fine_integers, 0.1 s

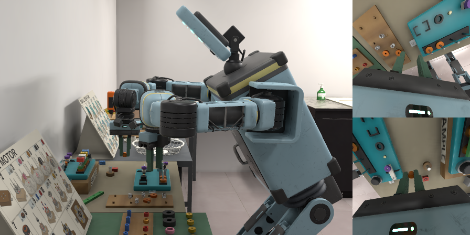R 518 -67 896, 1 -1 -100, 100 -4 1, 15. L 410 120 897, 1 0 -100, -67 -74 0, 33. Base. Camera 446 1525 1297, -8 -98 -16, -100 7 2
51754,-6662,89605,22521,21717,73,1475,40959,11996,89688,-29296,11316,-79,3261,0,0,0

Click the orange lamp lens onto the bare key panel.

47157,-3315,88499,22567,21773,12,15,42232,15329,88220,-30679,6238,-51,3261,-3,6,-1
